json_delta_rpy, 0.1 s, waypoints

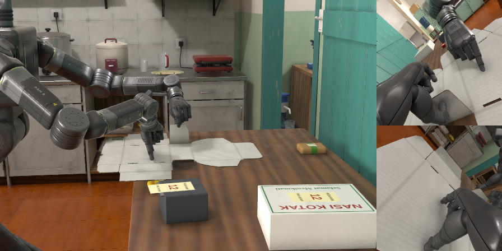R 482 -18 14, 15 1 -99, 1 100 1, 67, tips 13 -11 123, 14 98 126, 6 44 66, -10 42 59, -22 41 53. L 587 91 68, 11 -37 -92, -7 92 -38, 29, tips 16 -16 107, 16 -77 108, 6 -44 74, -10 -41 66, -21 -39 60. Base. Camera 505 -1779 543, 6 97 -24, 100 -7 -1

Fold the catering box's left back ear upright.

{"right": {"position": {"x": -1.6, "y": -4.6, "z": -16.7}, "rotation": {"roll": -0.8, "pitch": 0.8, "yaw": 0.0}, "grip": 0.53, "thumb": {"thumb_x": 2.2, "thumb_y": 7.2, "thumb_z": 1.9}, "index": {"index_x": 1.1, "index_y": -1.9, "index_z": 0.7}, "middle": {"middle_x": 0.0, "middle_y": -0.1, "middle_z": -0.8}, "ring": {"ring_x": 0.0, "ring_y": 0.9, "ring_z": -0.8}, "little": {"little_x": 0.2, "little_y": -0.1, "little_z": 0.3}}, "left": {"position": {"x": 0.7, "y": -43.0, "z": -28.6}, "rotation": {"roll": 2.9, "pitch": 0.3, "yaw": 0.0}, "thumb": {"thumb_x": 0.6, "thumb_y": -0.6, "thumb_z": -0.7}, "index": {"index_x": -0.2, "index_y": 0.4, "index_z": 0.1}, "middle": {"middle_x": -0.5, "middle_y": 0.5, "middle_z": -0.2}, "ring": {"ring_x": 0.0, "ring_y": -0.2, "ring_z": 0.0}, "little": {"little_x": 0.5, "little_y": -0.9, "little_z": -0.2}}, "base": {"forward": 0.2, "left": 0.0, "turn_left": 0.0}}
